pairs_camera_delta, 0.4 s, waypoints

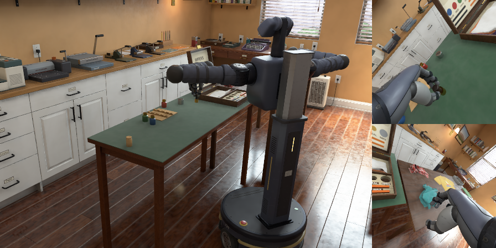R 667 -369 2421, -7 85 52, -23 -52 82, 39, tips 15 20 124, 24 74 126, 7 74 125, -10 40 66, -21 39 59. L 67 -184 2098, -3 93 36, 61 31 -73, 13, tips 14 -31 124, 24 -59 126, 6 -59 125, -10 -43 56, -22 -42 51. Base. Camera 1510, 3 -93 -37

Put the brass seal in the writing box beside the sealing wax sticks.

R: position x=+0 y=+0 z=+0 grip=-1 thumb thumb_x=+0 thumb_y=+0 thumb_z=+0 index index_x=+0 index_y=+0 index_z=+0 middle middle_x=+0 middle_y=+0 middle_z=+0 ring ring_x=+0 ring_y=+0 ring_z=+0 little little_x=+0 little_y=+0 little_z=-1 | L: position x=+106 y=-40 z=+115 rotation rx=-0.3 ry=+15.7 rz=+5.9 grip=-13 thumb thumb_x=+3 thumb_y=-14 thumb_z=-4 index index_x=-2 index_y=+10 index_z=-3 middle middle_x=+0 middle_y=+5 middle_z=-2 ring ring_x=+0 ring_y=+0 ring_z=+0 little little_x=+0 little_y=+0 little_z=+0 | base forward=+0 left=+0 turn_left=+0.0
